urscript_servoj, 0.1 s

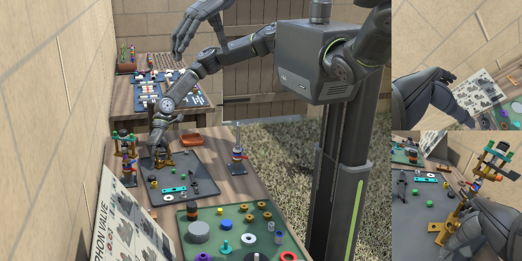R joints 62 48 -93 77 111 -28 -24, 544 -196 879, -16 25 -95, 81 58 2, 60, tips 13 -10 103, 12 89 104, 6 36 62, -8 33 56, -18 33 50. L joints 152 53 -130 85 107 -72 24, 543 339 1383, 0 0 -100, -100 0 0, 81, tips 13 10 103, 18 -89 104, 3 -90 105, -11 -90 102, -24 -88 86. Torso joints 833. Base. Camera 745 993 1522, -25 -88 -40, -96 28 -3
servoj([1.0757, 0.8422, -1.6232, 1.3400, 1.9336, -0.4947, -0.4114]) # right
rq_move(64) # right
set_thumb([0.013, -0.010, 0.103]) # right
set_index([0.012, 0.089, 0.104]) # right
set_middle([0.006, 0.036, 0.062]) # right
set_ring([-0.008, 0.033, 0.056]) # right
set_little([-0.018, 0.033, 0.050]) # right
servoj([2.6602, 0.9228, -2.2758, 1.4865, 1.8747, -1.2645, 0.4219]) # left
rq_move(0) # left
set_thumb([0.013, 0.010, 0.103]) # left
set_index([0.018, -0.089, 0.104]) # left
set_middle([0.003, -0.090, 0.105]) # left
set_ring([-0.011, -0.090, 0.102]) # left
set_little([-0.024, -0.088, 0.086]) # left
set_torso([0.833])
set_base([0.000, 0.000, 0.0000])

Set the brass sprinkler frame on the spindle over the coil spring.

servoj([1.0504, 0.8178, -1.6310, 1.2962, 1.9773, -0.4679, -0.4761]) # right
rq_move(63) # right
set_thumb([0.012, -0.011, 0.103]) # right
set_little([-0.018, 0.033, 0.049]) # right
servoj([2.6605, 0.9213, -2.2749, 1.4836, 1.8763, -1.2662, 0.4205]) # left
set_torso([0.832])
